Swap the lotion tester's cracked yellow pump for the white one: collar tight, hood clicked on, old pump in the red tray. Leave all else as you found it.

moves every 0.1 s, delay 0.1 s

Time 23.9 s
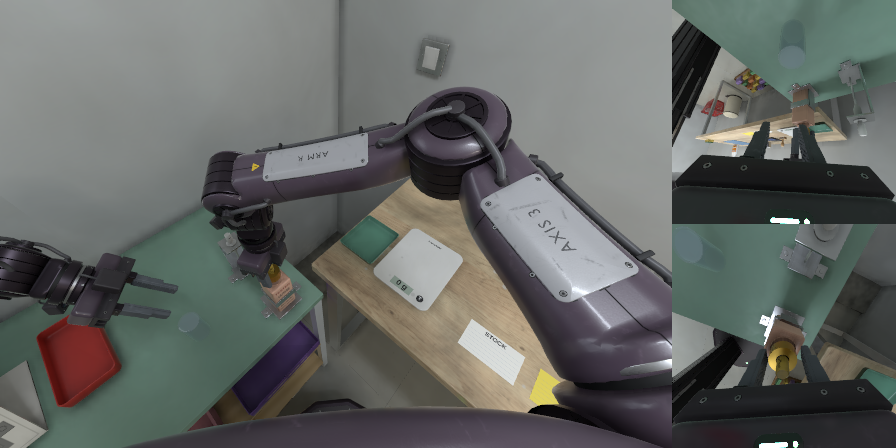C550 R464636323500600500536500593047e532541309 L421622300571570509488500599040e371562219

R501499498500558500500e496502499
R501500499500558500500e497501499
R501499499500558500500e499503500
R501499498500558500500e497501499
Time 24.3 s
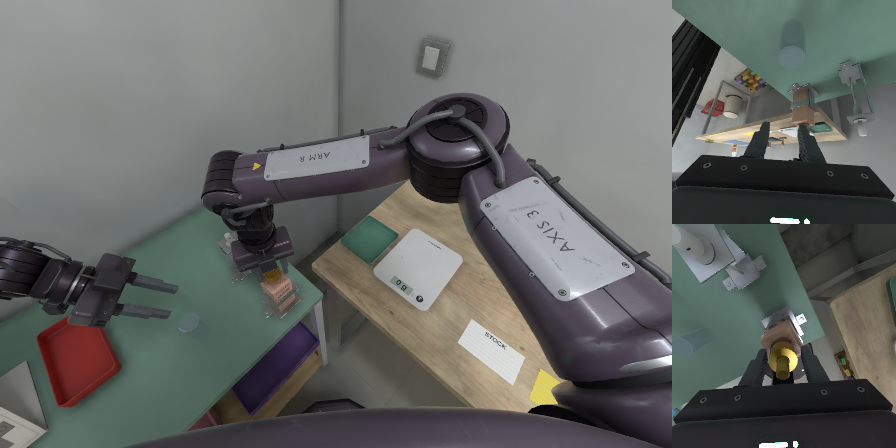C550 R464636323500600500596500529047e532542309 L421623300571570509488500599040e371562219

R501499499500559500500e497500499
R501499499500558500500e499502500
R502500499500558500500e497500499
R502500499500559500500e497500499
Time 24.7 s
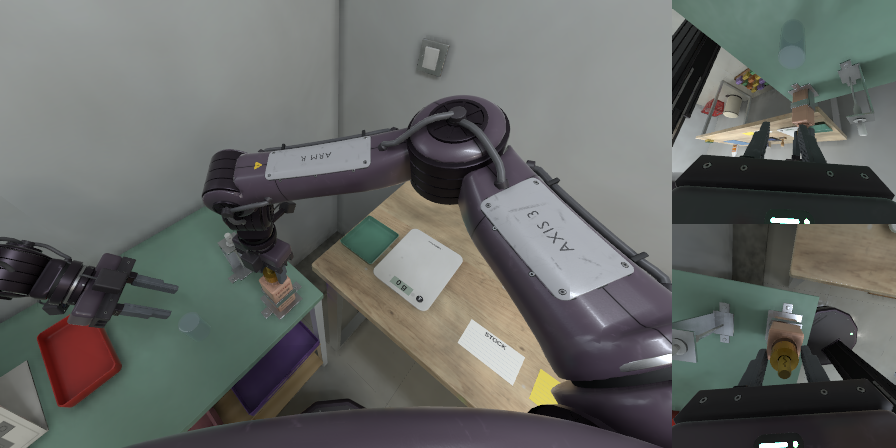C550 R463636323500600499583500444047e533543310 L421623300571570509488500599040e371562219

R501499499500559500500e499503500
R501499499500558500500e496502499
R501499499500558500500e497501499
R501499499500558500500e499502500
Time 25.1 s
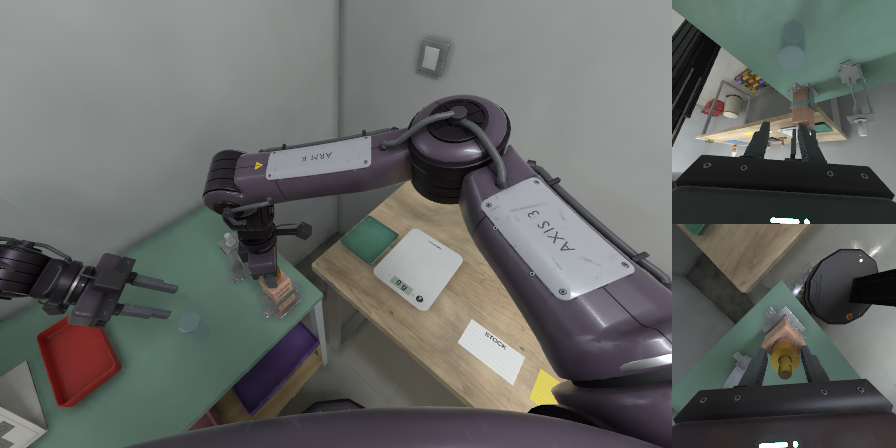C550 R463636323500600500507500400047e533543310 L421623300571570509488500599040e371562219

R502499499500559500500e496501499
R502499499500559500500e497500499
R501500498500551500460e497501499
R501499499500528500460
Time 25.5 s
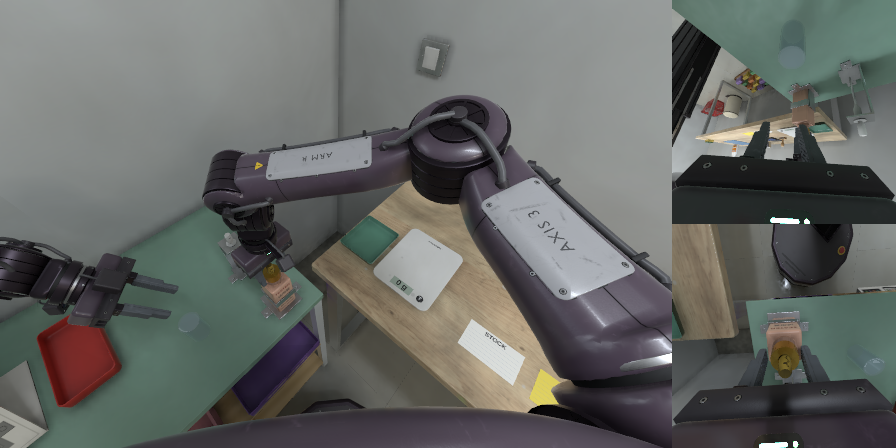C550 R463636323500600500427500431047e533543310 L421623300571570509488500599040e371562219

R502499499500508500460
R502499499500501500500
R502499499500500500462
hold
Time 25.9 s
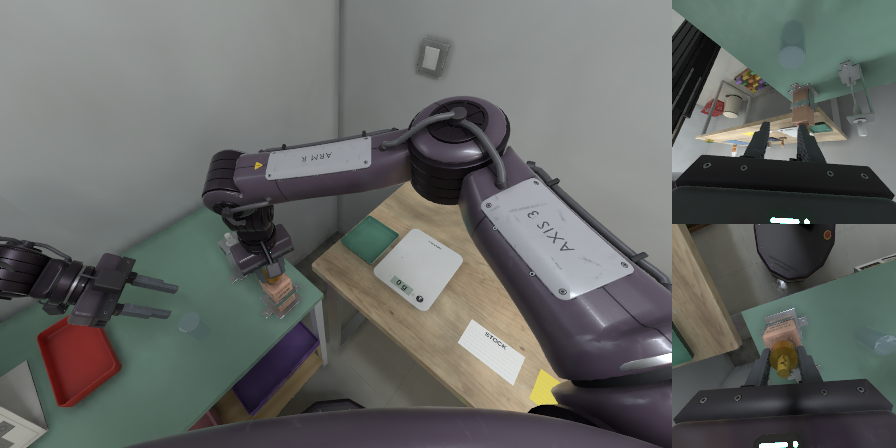C550 R463636323500600500418500443036e533543310 L421623300571570509488500599040e372562219

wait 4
L502500499
L503500499
hold
hold
R502499499500475500500
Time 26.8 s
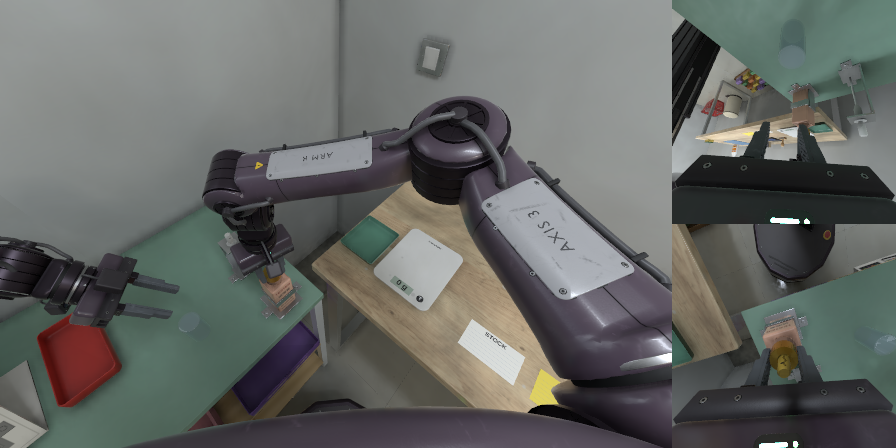C550 R463636323500600500418500443036e533543310 L421623300571570509488500599040e371562220

R502499499500450500500e492486495
R502499499500442500500
R502499499500441500500
R502499500500441500500e491481492
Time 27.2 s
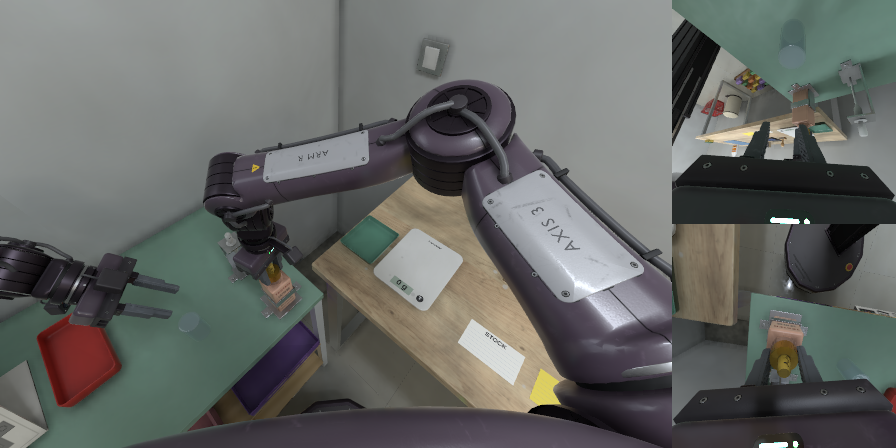C550 R463636323500600500463500407036e532538309 L421623300571570509488500599040e371562220

R503499500500440500500
R503499500500441500500
R503499500500441500500e493490494
R503499500500441500500e495495496
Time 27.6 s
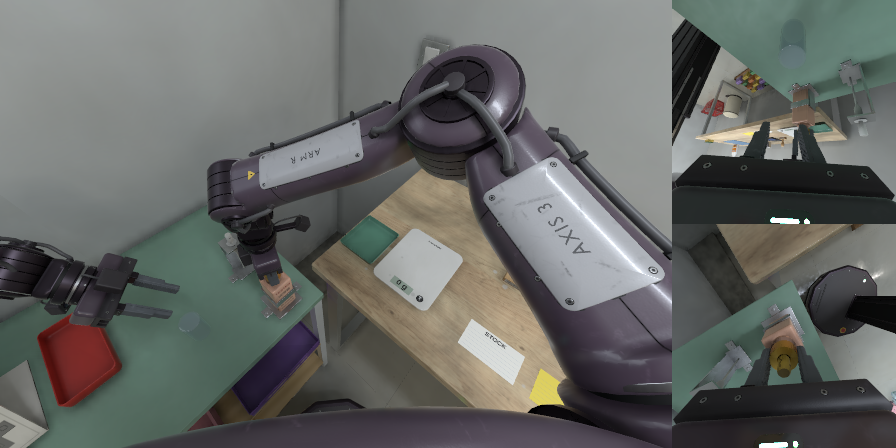C550 R463636323500600499550500413036e529531306 L421623301571570509488500599040e371562220

R503499500500441500500e496500498
R502499501500441500500e498504500
R502499501500441500500e498505501
R502499501500441500500e497503500
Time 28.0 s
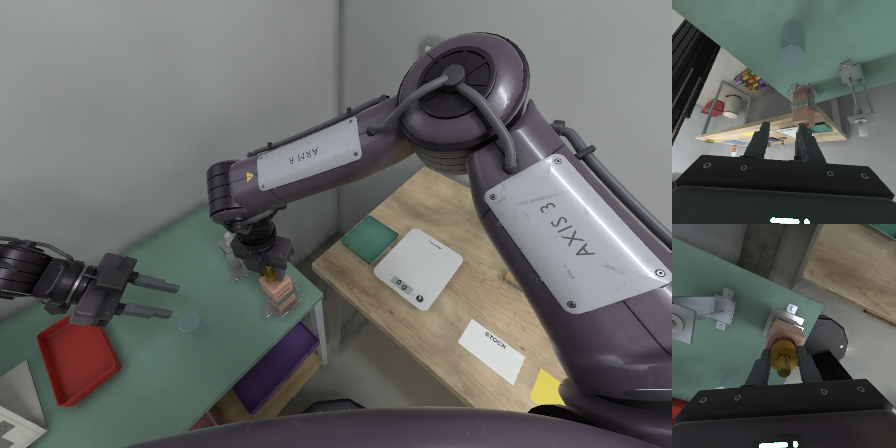C550 R463635323500600499599500485036e528529305 L421623301571570509488500599040e371562220

R502499501500441500500e497500499
R502499501500440500500e497501499
R502499501500441500500e497501499
R501499501500441500500e497501499
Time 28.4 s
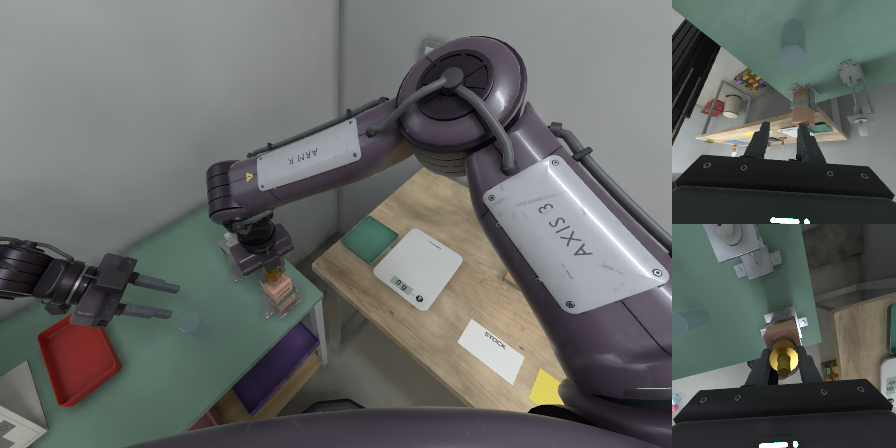C550 R464636323501600500573500568036e528530305 L421623301571570509488500599040e371562220

R501499500500441500500e498501499
R501499500500441501500e499501500
R501499500500441501500e499501500
R501499500500441500500e497499498
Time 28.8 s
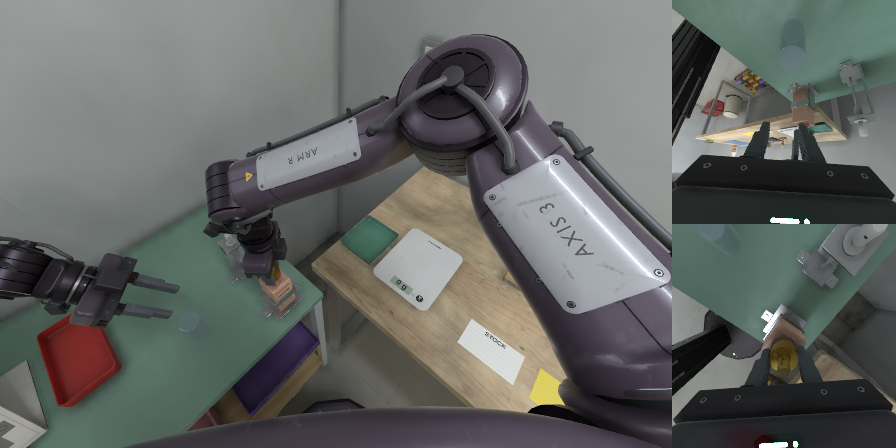C550 R464635323501600500492500600036e528529305 L421623301571570509488500599040e371562220

R501499500500441500500e497499498
R501499500500442500500e498500499
R501499499500446500511
R501499499500466500500
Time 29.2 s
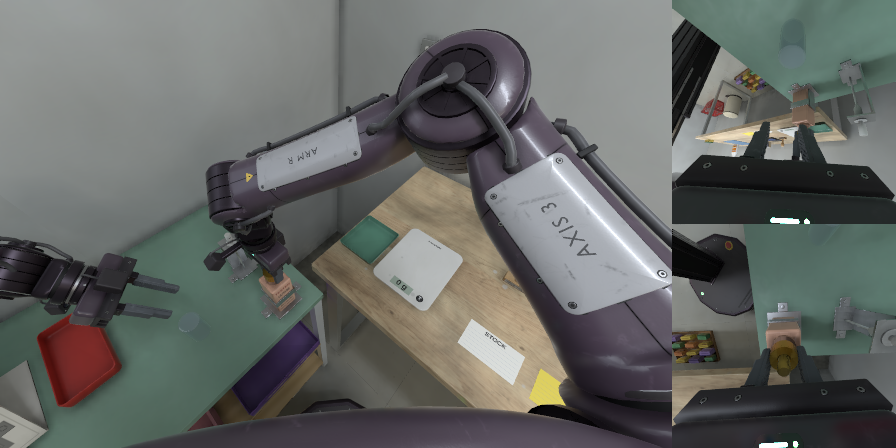C550 R463635323500600501417500556036e528528304 L421623300571570509488500599040e371562220

hold
hold
R502500499500504500500
R502500498500525500500
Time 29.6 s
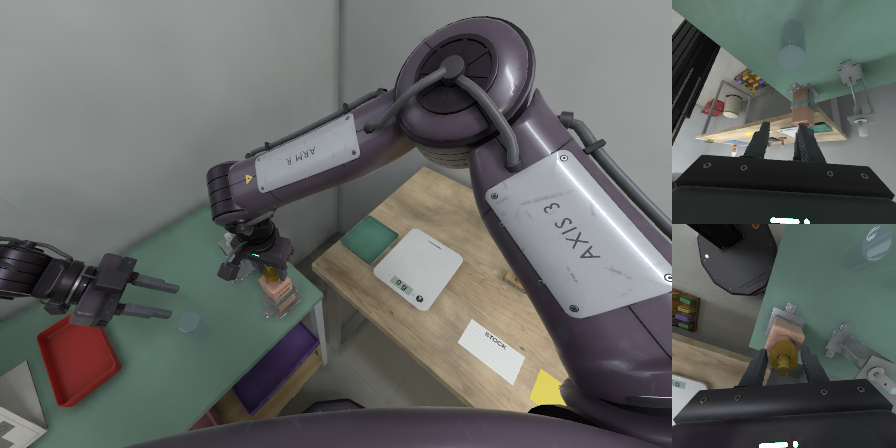C550 R463635323500600501404500529047e527526303 L421623300571570509488500599040e371562220

R501499498500547500500
R501499499500557500500
R501499500500558500500
R501500499500558500500
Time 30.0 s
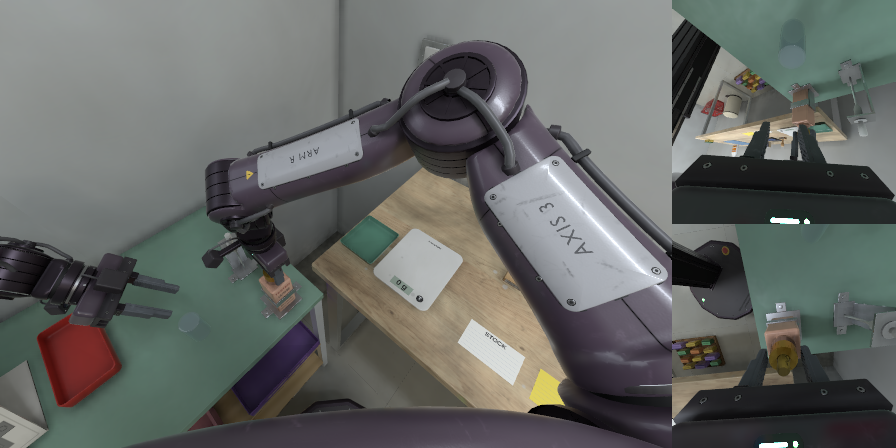C550 R463635323500600500437500578047e529532306 L421623300571570509488500599040e371562220

R502499499500558500500
R502499498500558500500
R501499499501559500500
R501500499501558500500e499509501
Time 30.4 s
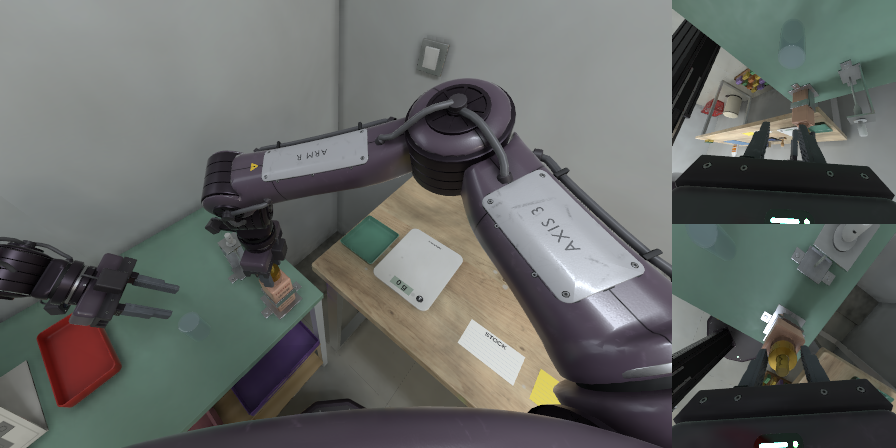C550 R464635323500600499522500598047e532540309 L421623300571570509488500599040e371562219

R501500499500558500500e497500499
R501499498500558500500e497500499
R501499498500558500500e499503500
R502499499500558500500e497500499
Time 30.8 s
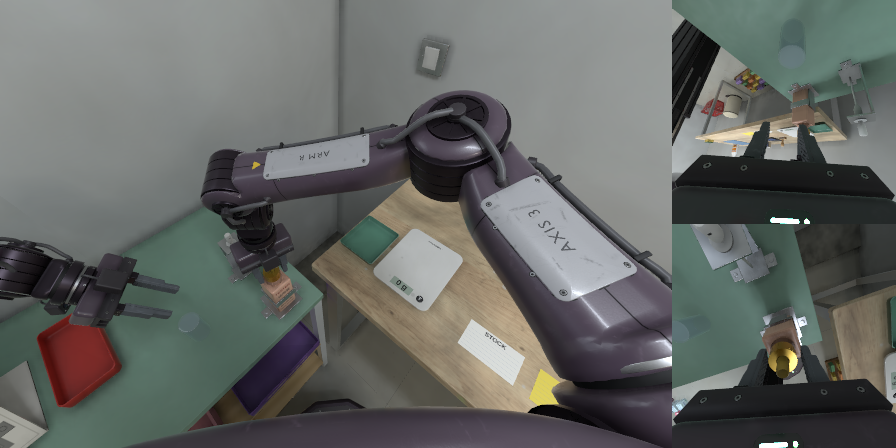C550 R463635323500600500590500544047e532542309 L421623300571570509488500599040e371562219

R502499499500559500500e497500499
R501499499500559500500e499503500
R501500499500558500500e496502499
R501500499500558500500e497500499
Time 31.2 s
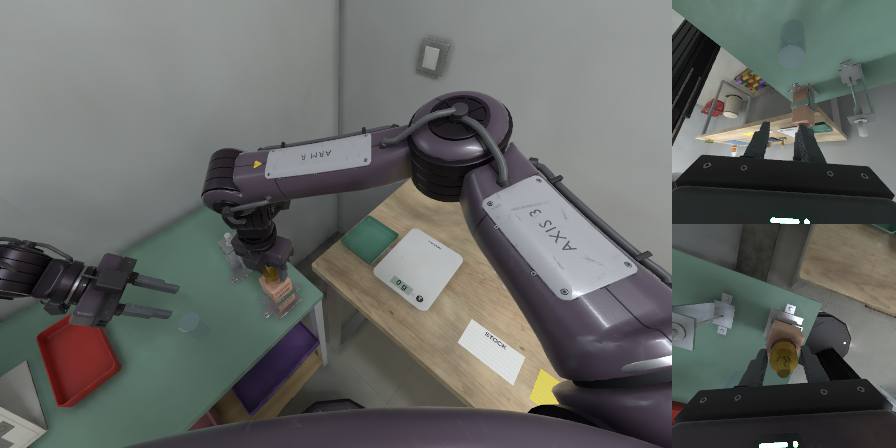C550 R463635323500600499590500457047e533542310 L421623300571570509488500599040e371562219

R501499498500559500500e499502500
R501499498500558500500e497500499
R502499499500558500500e496502499
R502499499500559500500e499503500
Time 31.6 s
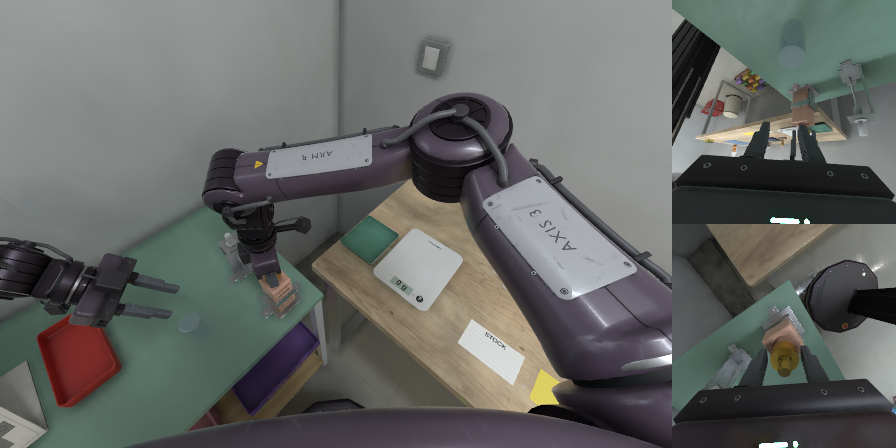C550 R463635323500600500523500403047e533542310 L421623300571570509488500599040e371562219

R501499499500559500500e497501499
R501500499500558500500e497500499
R501499499500554500460e496501499
R502499499500533500460
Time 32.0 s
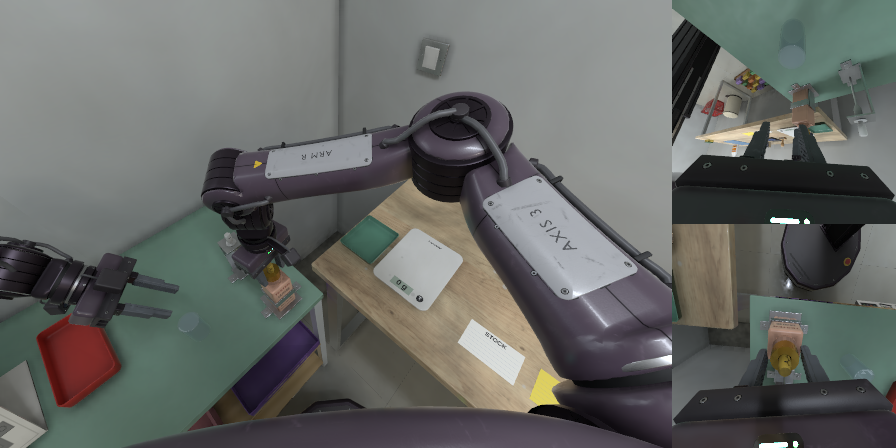C550 R463635323500600500438500422047e533542310 L421623300571570509488500599040e371562219

R502499499500511500460
hold
hold
R502499499500500500462
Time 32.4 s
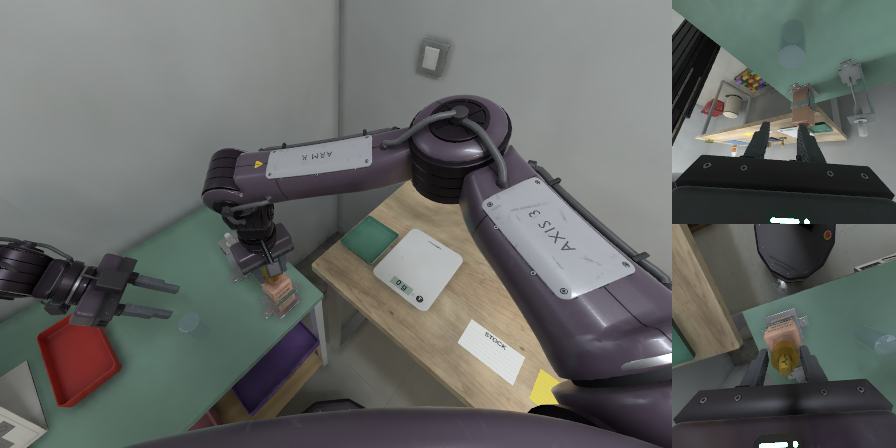C550 R463635323500600500418500443038e533543310 L421623300571570509488500599040e371562219

hold
hold
R502499499500475500500
R502499499500450500500e493485495
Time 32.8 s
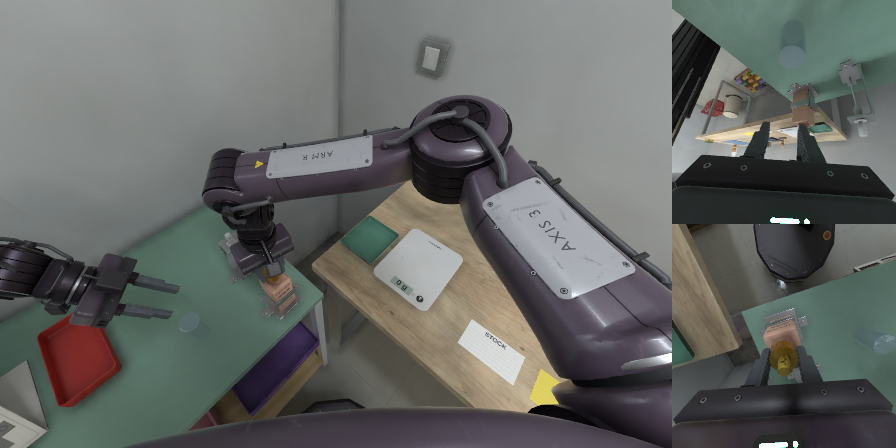C550 R463635323500600500421500439036e533543310 L421623300571570509488500599040e371562220

R502499499500442500500
R502499499500441500500
R502499500500441500500e492484493
R502499500500441500500
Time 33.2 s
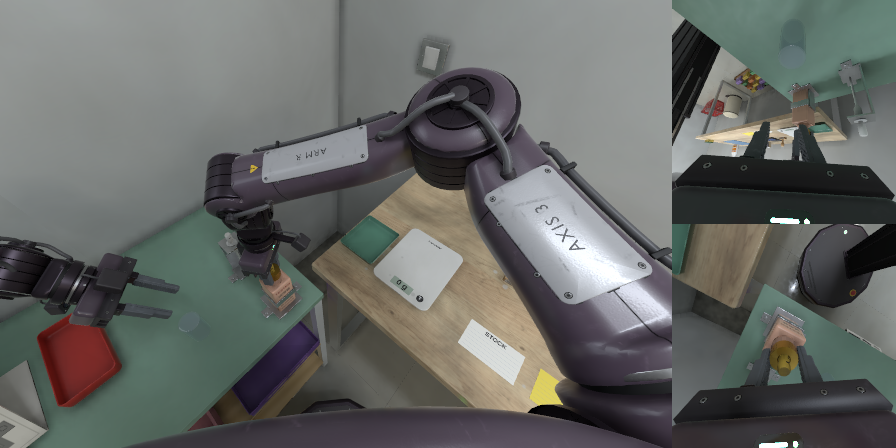C550 R463635323500600499496499400036e531536308 L421623300571570509488500599040e371562220

R502499500500441500500e490482490
R502499500500441500500e493488493
R502499500500441500500e496496497
R502499500500441500500e498500499
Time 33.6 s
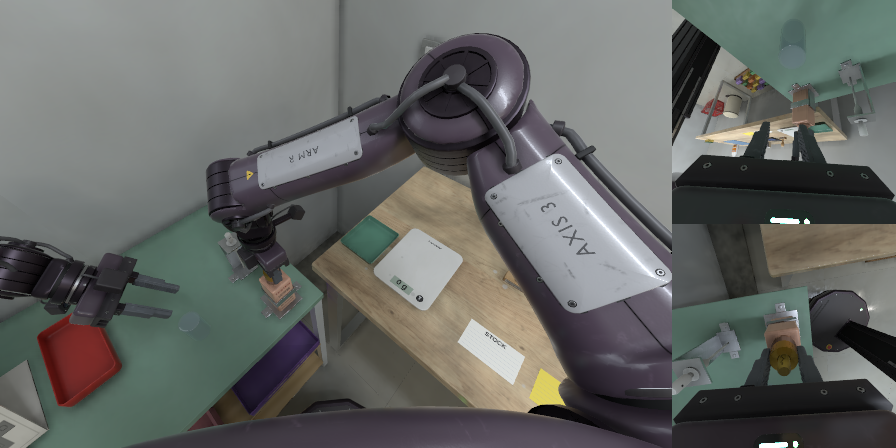C550 R463635323500600499576499435036e528529305 L421623301571570509488500599040e371562220

R502499500500441500500e497499498
R502499500500442500500e497499498
R502499501500442500500e498501499
R502499501500441500500e497501499
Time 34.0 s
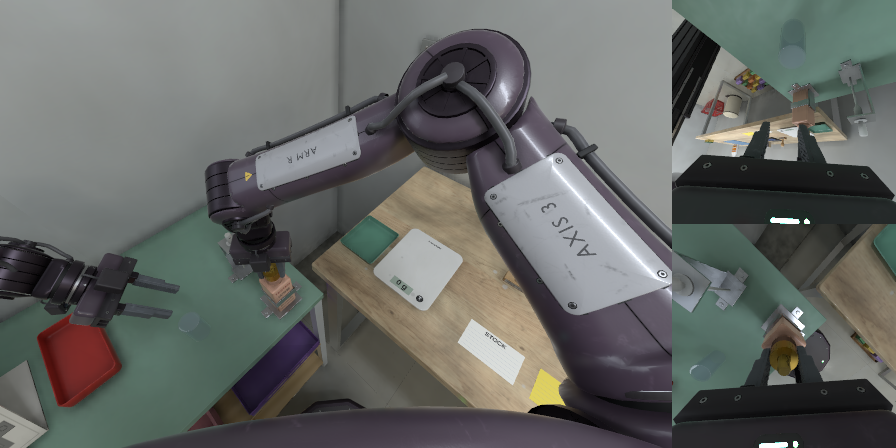C550 R463635323501600500598499519036e528528304 L421623301571570509488500599040e371562220

R502499501500441501500e499503501
R502499500500441501500e499503501
R501499500500442500500e498503500
R501499500500442500500e498503500
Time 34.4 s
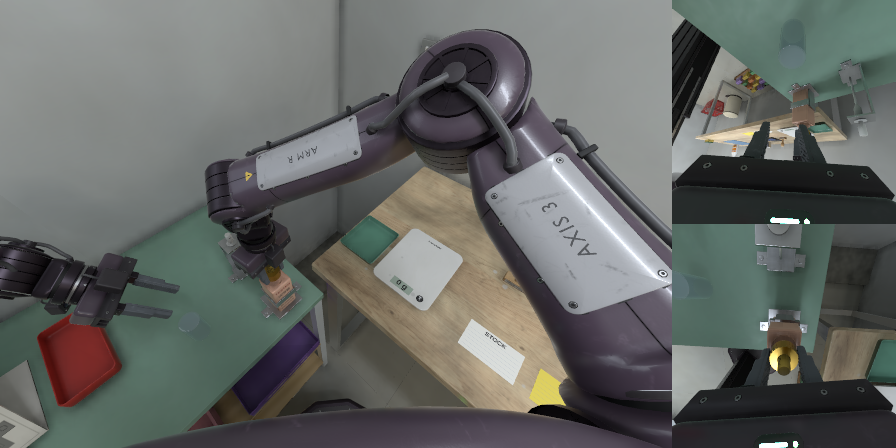C550 R464635323501600500546499589036e528528304 L421623301571570509488500599040e371562220

R501499500499441500500e498501499
R501499500500441500500e497498498
R501499500500442500500e497500499
R501499500499442500500e498500499
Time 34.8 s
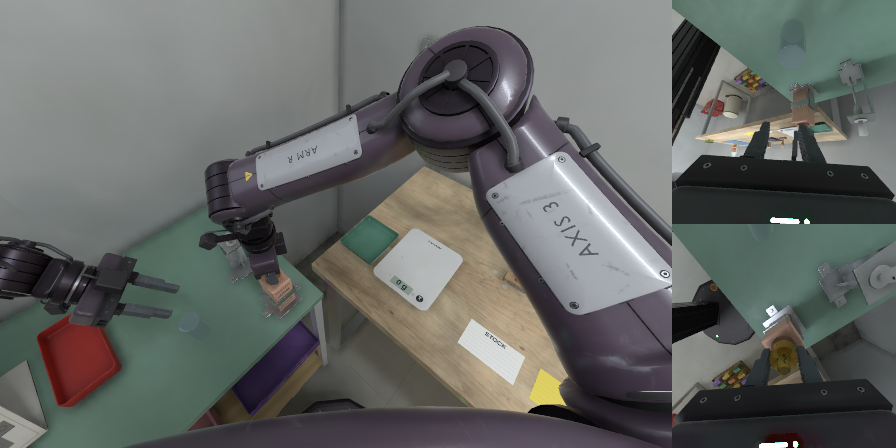C550 R464635323500600501459500591036e528528304 L421623301571570509488500599040e371562220

R501499500499442500500e497501499
R501499500500445500511
R502499499500466500500
hold
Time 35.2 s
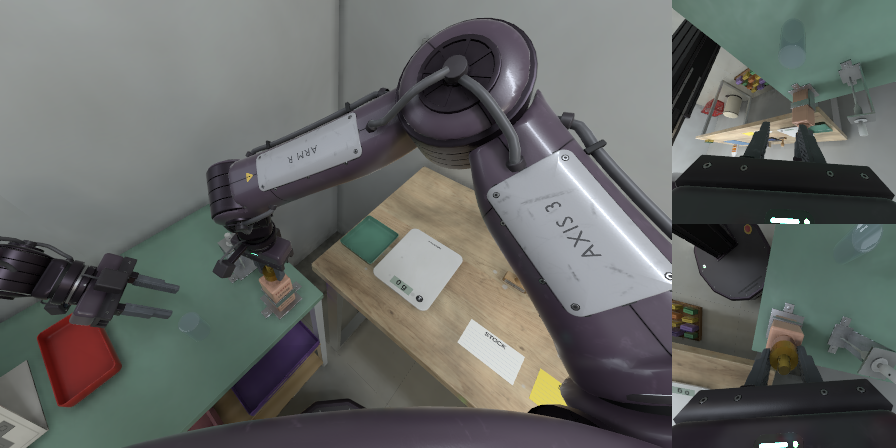C550 R463635323500600500405500533036e527527304 L421623301571570509488500599040e371562220

hold
R502499499500500500500
R501499499
R500499499500504500500
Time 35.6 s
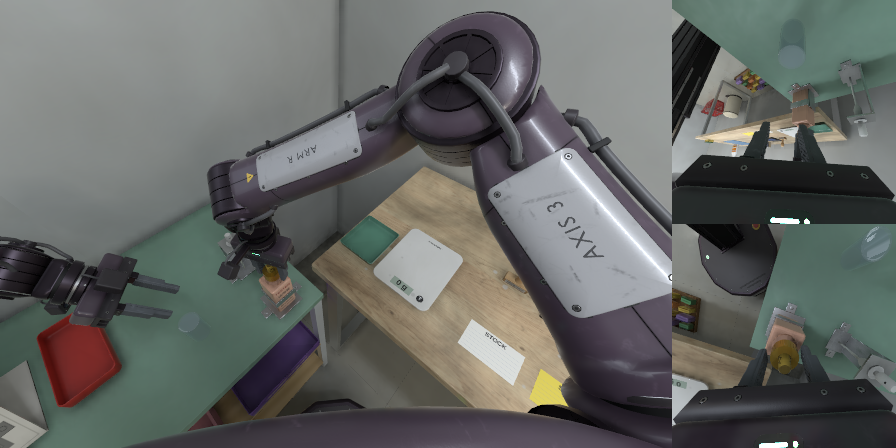C550 R464635323500600500404500529047e527526303 L421623300571570509488500599040e371562220

R500500498500525500500
R501500498500547500500
R502500499500556500500
R502499500500558500500
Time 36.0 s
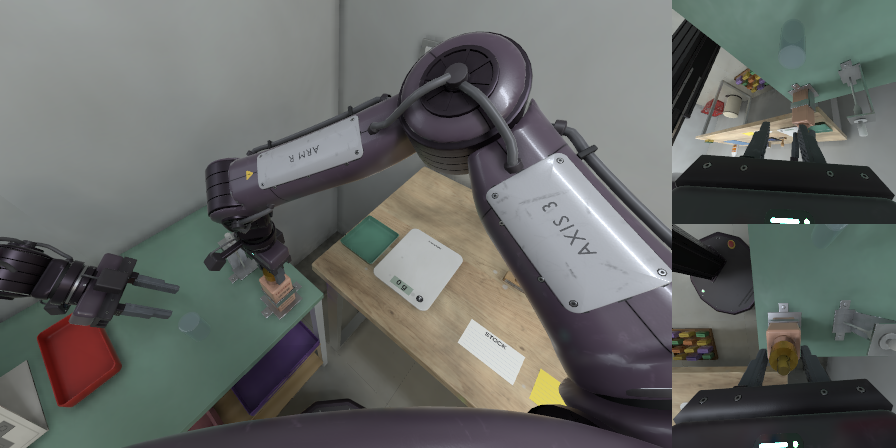C550 R463635323500600500429500570047e529529305 L421623300571570509488500599040e371562220

R502499499500559500500
R501499498500559500500
R501500498500558500500
R501500499500558500500
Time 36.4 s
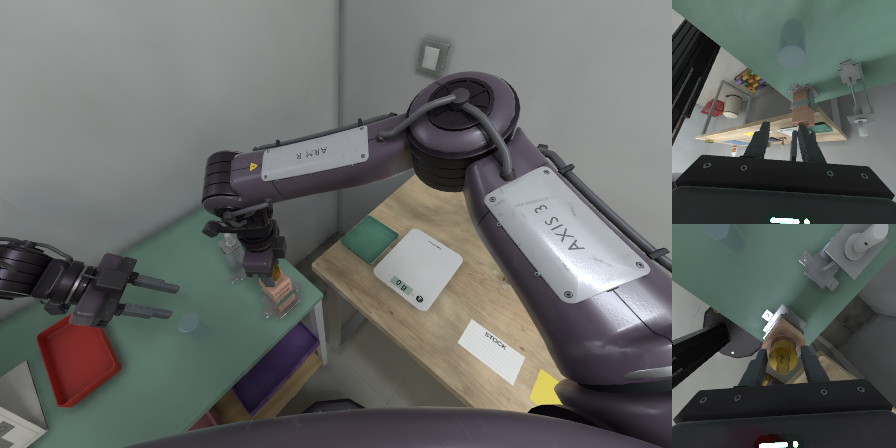C550 R463635323500600500511500599047e531537308 L421623300571570509488500599040e371562219

R502499499500558500500e498509501
R502499499500558499500e497501499
R501499499501558499500e495499498
R500499498501558500500e497501499
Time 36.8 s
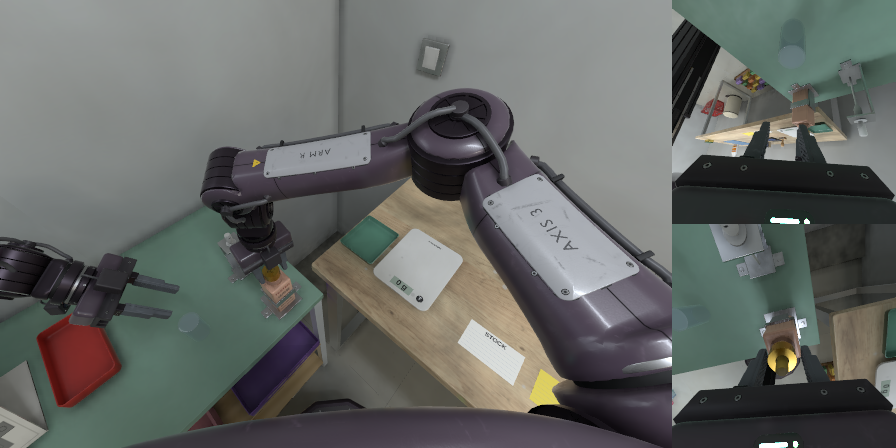C550 R464635323501600499584500554047e532541309 L421623300571570509488500599040e371562219

R501499498500558500500e497500499
R502500499500559500500e498504500
R501499499500559500500e498504500
R501499499500554500460e498499499
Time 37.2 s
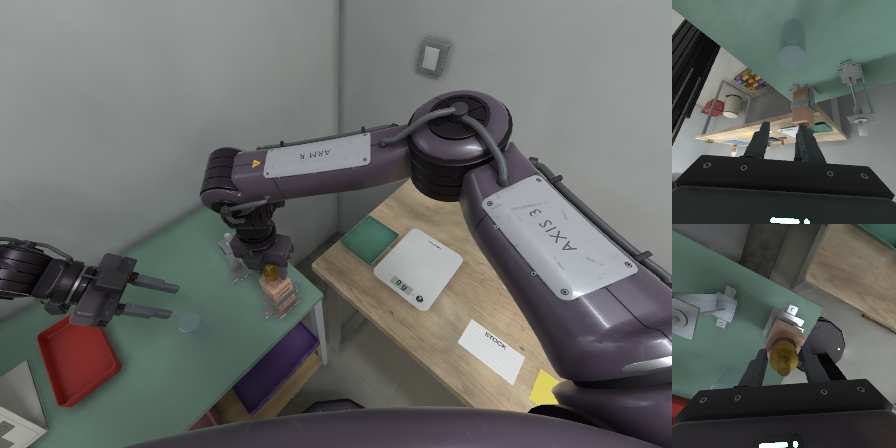C550 R463635323500600500594500467047e533542309 L421623300571570509488500599040e371562220

R502499499500533500460
R501500498500511500460
hold
R501499499500500500463
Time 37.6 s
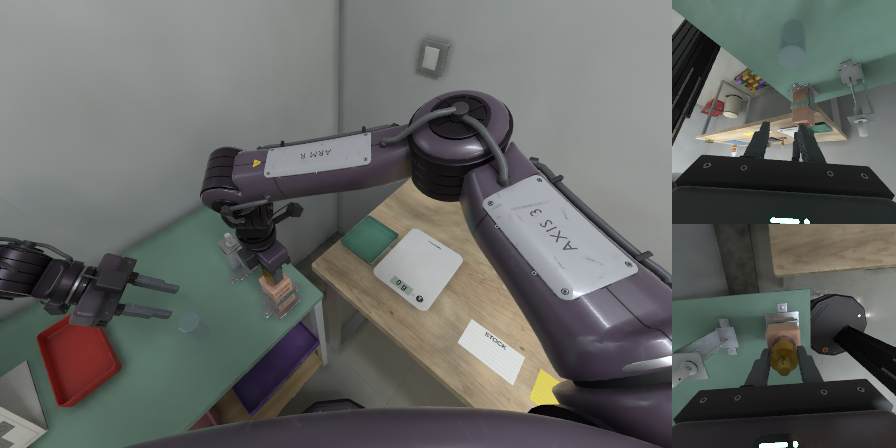C550 R463635323500600499574499432036e533542310 L421623300571570509488500599040e371562220

Re496496498
R501499499501496500500
R501499499501475500500
R501499499500453500500
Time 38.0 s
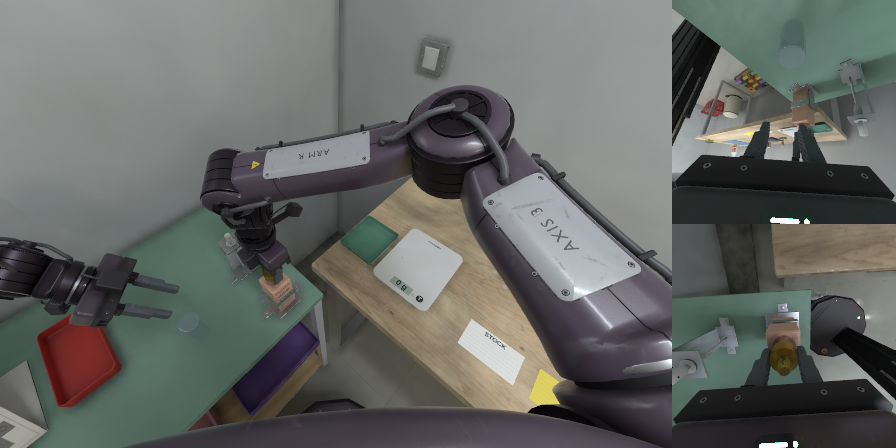C550 R463635323500600500579500438036e532540309 L421623300571570509488500599040e371562220

R501499499500443500500
R502498499500442501500
R502498499500442500500e493482492
R502498499500441500500
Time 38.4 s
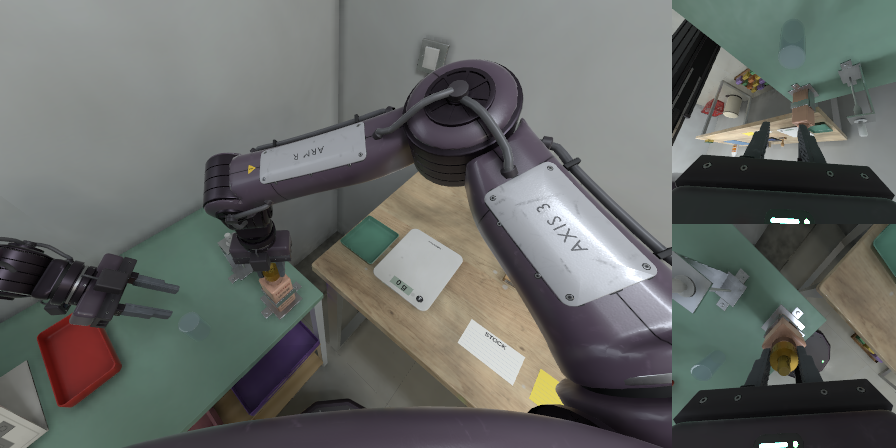C550 R463635323500600500598500519036e530534307 L421623300571570509488500599040e371562220

R502498499500442500500
R502498499500442500500e494491494
R502498499500442500500e498500499
R502497500500442500500e499501500
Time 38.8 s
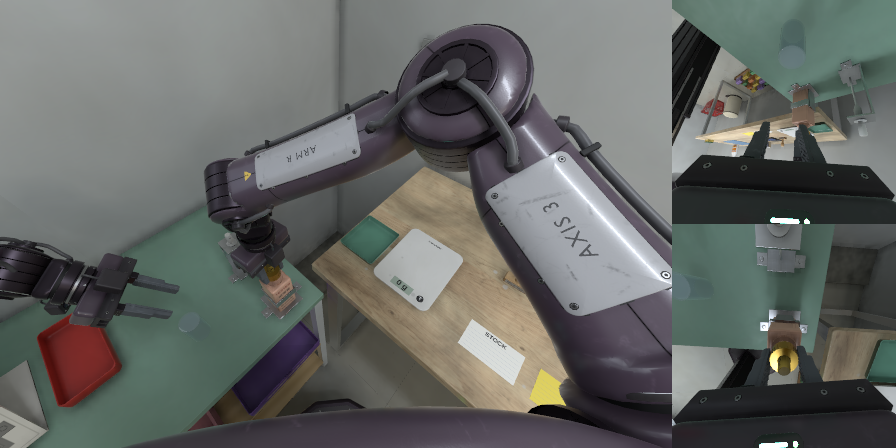C550 R464634323501600500546500589036e528528304 L421623300571570509488500599040e372562220

R502497500500442500500e498500499
R503497500500441500500e499500499
R503497500500441500500e499501500
R502497500500442500500e499501500
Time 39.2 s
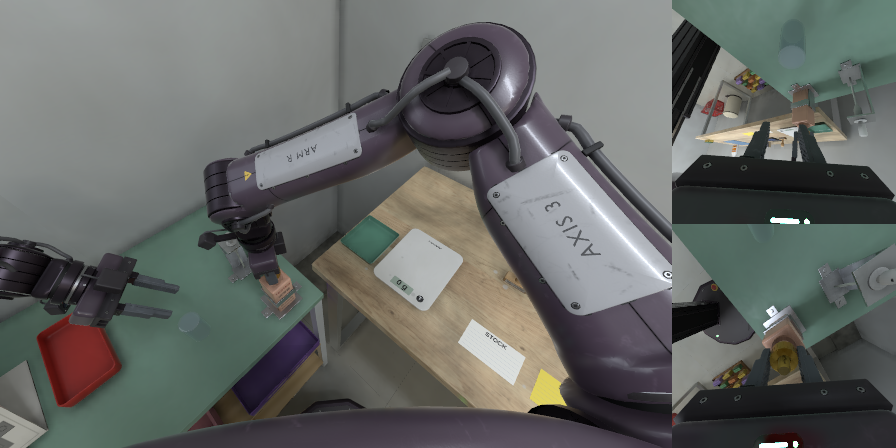C550 R464634323500600501459500591036e528527304 L422623300571570509488500599040e372562220

R502498500500442500500e496497497
R502499500500446500500
R502499499500466500500
R502499500
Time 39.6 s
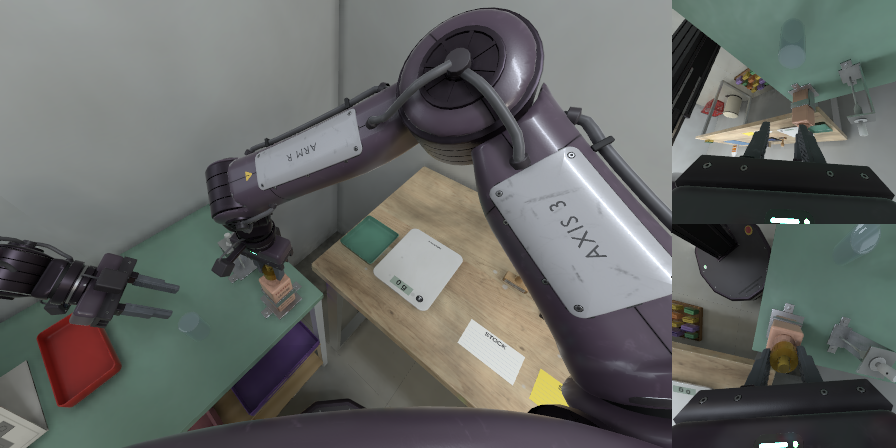C550 R463634323500600500405500533036e527525303 L421623300571570509488500599040e371562220

hold
hold
R502488500 L511490503500497500500
R502477500 L521481508500493500500
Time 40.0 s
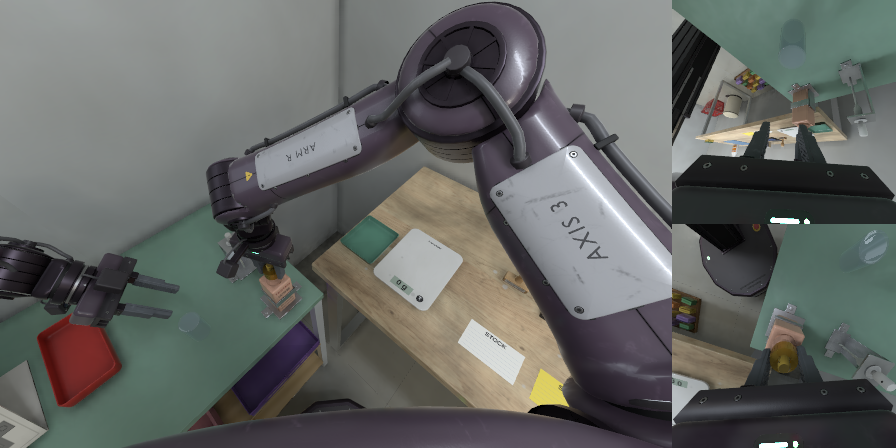C550 R464633323500600500404500529036e527524302 L422622301571570509488500599040e371562220

R502471499 L531476513500490501500
R503470498 L538476516500487501500
R509469502500502500500 L543484518500485500500
R518471507500505500500 L543493519500485499500
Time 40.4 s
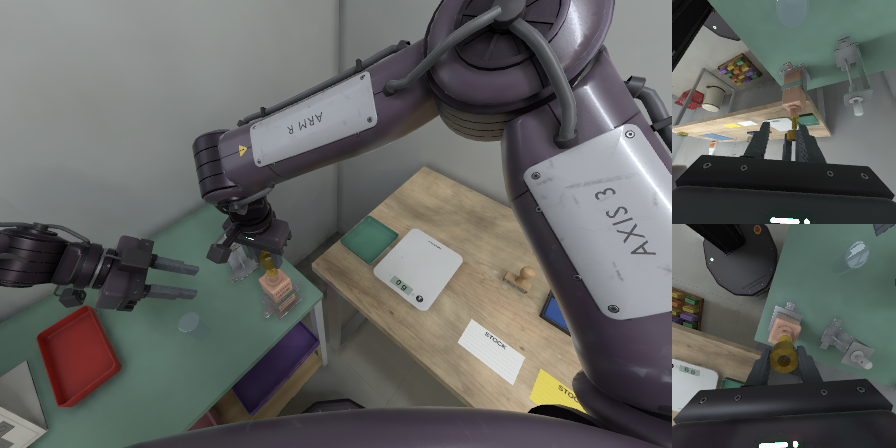C550 R464620323500600500404500529036e530517300 L436613308568570521471500596040e372564219

R530481513500508500500 L538501518500487499500
R541492518500510500500 L532508515501489500500
R546498520500511500500 L523509511501492500500
R545498519500511500500 L514506506501494499500
